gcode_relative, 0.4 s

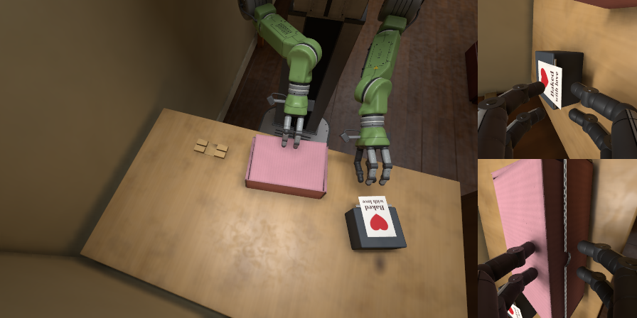R 412 -8 889, 61 8 -79, -78 -10 -61, 50, tips 18 -34 146, 18 32 147, -18 32 147, -18 -34 147. L 487 244 906, 84 26 -48, -46 -14 -88, 30, tips 18 23 147, 18 -23 147, -18 -23 147, -18 23 146. Base. Camera 821 -8 1561, -39 -19 -90, -31 95 -6

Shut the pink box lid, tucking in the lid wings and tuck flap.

T1 G91 G1 X-2.2 Y-1.1 Z-6.4 A0.0 B0.0 C-0.5 S49.5
T1 M100 (index) 0.0 1.0 0.1
T2 G91 G1 X0.0 Y-0.1 Z0.3
